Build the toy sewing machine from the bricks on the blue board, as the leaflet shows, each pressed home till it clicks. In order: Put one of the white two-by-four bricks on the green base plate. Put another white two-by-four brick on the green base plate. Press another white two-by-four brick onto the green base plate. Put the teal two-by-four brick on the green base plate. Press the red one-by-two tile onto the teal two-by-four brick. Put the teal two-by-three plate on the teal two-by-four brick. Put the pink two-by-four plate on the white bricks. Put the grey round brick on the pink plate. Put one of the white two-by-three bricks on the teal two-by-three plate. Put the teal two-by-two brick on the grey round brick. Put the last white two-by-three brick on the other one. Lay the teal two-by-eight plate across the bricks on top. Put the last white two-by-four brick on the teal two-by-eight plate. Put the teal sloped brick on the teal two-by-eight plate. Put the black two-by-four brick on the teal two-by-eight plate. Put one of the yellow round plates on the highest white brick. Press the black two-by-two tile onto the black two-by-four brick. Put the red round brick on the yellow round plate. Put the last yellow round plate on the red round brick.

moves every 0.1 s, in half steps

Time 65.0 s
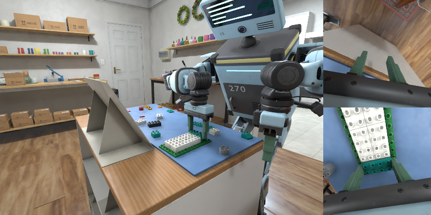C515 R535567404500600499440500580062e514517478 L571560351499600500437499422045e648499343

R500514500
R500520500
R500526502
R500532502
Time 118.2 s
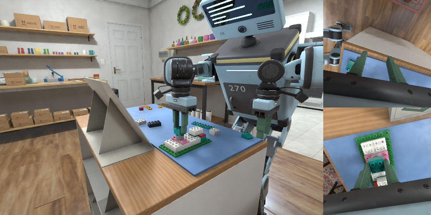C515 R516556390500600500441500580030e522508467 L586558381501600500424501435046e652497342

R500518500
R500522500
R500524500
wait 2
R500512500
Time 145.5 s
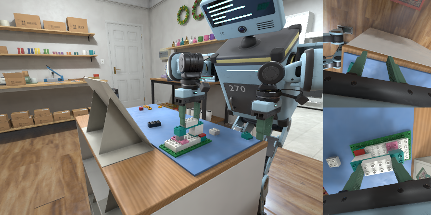C515 R525550396500600499420500440062e517506473 L586560381501600501420502441046e652499342

R500504500 L498498522500504500500
R500500500 L498498544498510502500
R500498500502500500510 L500496564498516502500
R500498500502500500506 L502494578500520502500
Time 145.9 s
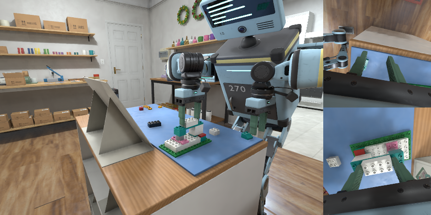C515 R525550396500600500420500440072e517505473 L586559392500600500415500448046e647499343

L500496580500520502500e443490512
R500488500 L501504570500514500500
R498476504 L501510552500510500500
R488466517500502500500 L501514530
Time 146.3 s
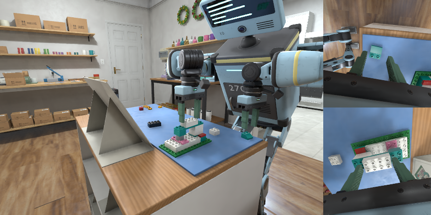C515 R525547397500600500420500440068e517504473 L586560405500600499410499457046e635498346

R473466535500504500509 L499514512
R457488555500508500500
R449512571500512498500 L500504500
R444526580500512498500
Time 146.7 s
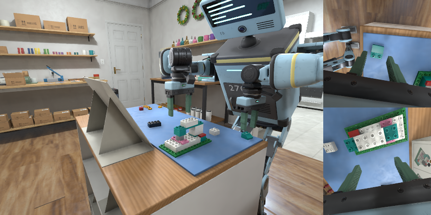C515 R516545410501600500416500445077e509503484 L586562406500600500410500457046e634499346

R442530580500512500500 L500500500
R444532578502514500500
R444532578502514500500
R444532578500512500500
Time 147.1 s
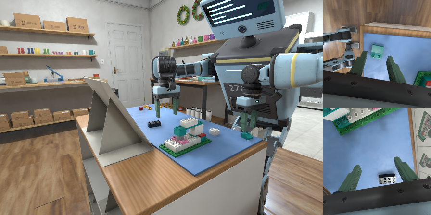C515 R503552427500600500411500454077e502508501 L586562406500600500410500457046e634500346

R444532578500512500500
R445532576502512500500
R449530569502512500500
R459530556500508500500
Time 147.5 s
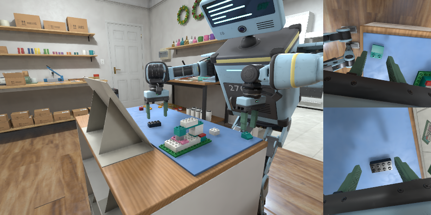C515 R492559442500600500408500462077e499511517 L586562406500600500410500457046e634500346

R470530543500506500500
R482526524
R493518509
R500510502
